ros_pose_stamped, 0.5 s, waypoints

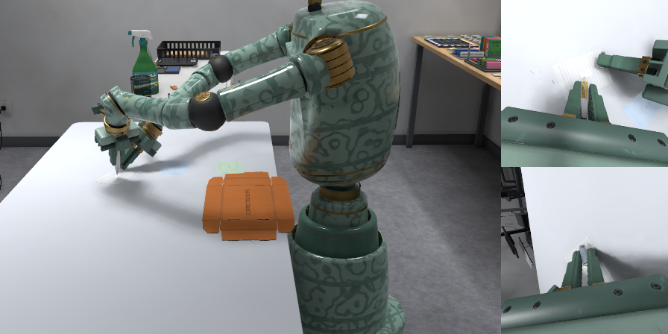R 665 -9 781, 64 31 -70, -54 -46 -70, 10. L 662 65 824, 16 -40 -90, -82 -56 10, 12. Base. Camera 307 1592 1405, -2 -93 -37, -100 2 0
right_pose: {position: {x: 0.6648, y: -0.0090, z: 0.7808}, orientation: {x: -0.822, y: 0.418, z: -0.234, w: 0.309}}
right_gripper: {position: 0.0096}
left_pose: {position: {x: 0.6619, y: 0.0649, z: 0.8236}, orientation: {x: 0.868, y: -0.446, z: 0.168, w: 0.142}}
left_gripper: {position: 0.0118}
base: {forward: 0.0000, left: 0.0000, turn_left: 0.000}

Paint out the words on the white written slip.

right_pose: {position: {x: 0.6643, y: -0.0090, z: 0.7781}, orientation: {x: -0.823, y: 0.418, z: -0.232, w: 0.307}}
right_gripper: {position: 0.0004}
left_pose: {position: {x: 0.6639, y: 0.0594, z: 0.8443}, orientation: {x: 0.868, y: -0.446, z: 0.167, w: 0.142}}
left_gripper: {position: 0.0003}
base: {forward: 0.0002, left: -0.0001, turn_left: 0.000}
